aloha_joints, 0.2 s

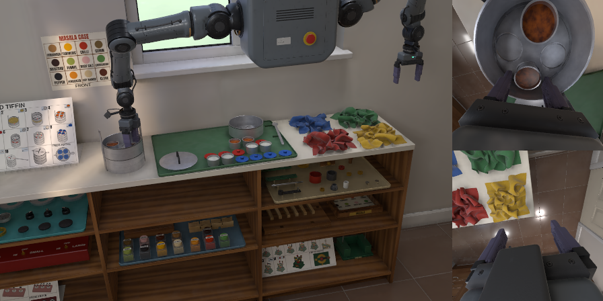R joints 14 124 -70 115 -32 12 96, 166 -627 1125, 0 0 -100, 0 -100 0, 94. L joints 9 89 -57 91 -42 -1 -27, 249 604 953, 0 0 -100, 89 -46 0, 63. Torso joints 637. Base. Camera -1623 566 1822, 87 -17 -45, -22 -98 -4
[0.158, 1.557, -1.003, 1.591, -0.730, -0.026, -0.464, 0.67, 0.252, 2.156, -1.220, 2.000, -0.550, 0.208, 1.667, 1.00, 0.637, 0.000, 0.000, 0.000]

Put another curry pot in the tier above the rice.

[0.162, 1.651, -0.998, 1.688, -0.737, -0.004, -0.414, 0.67, 0.252, 2.156, -1.220, 2.000, -0.550, 0.208, 1.667, 1.00, 0.637, 0.000, 0.000, 0.000]
